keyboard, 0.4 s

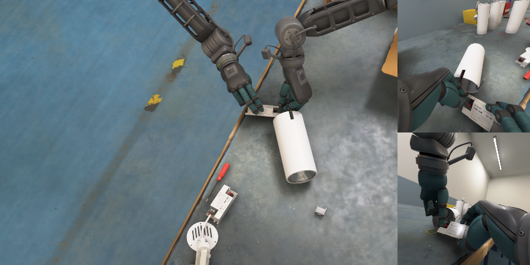R 63 1320 820, 48 63 -61, -1 -69 -72, 34, tips 14 22 124, 23 71 125, 6 71 125, -10 43 56. L 130 1316 802, -40 90 -15, -66 -17 73, 0, tips 9 -44 124, 17 -50 125, 6 -44 66, -10 -42 58. Base. Camera 1352, -7 87 49, 100 8 0

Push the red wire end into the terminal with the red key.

R> x15 L> d7 f1 thumb 0 1 1 index 0 -1 0 middle 0 -1 -3 ring 0 -1 -2
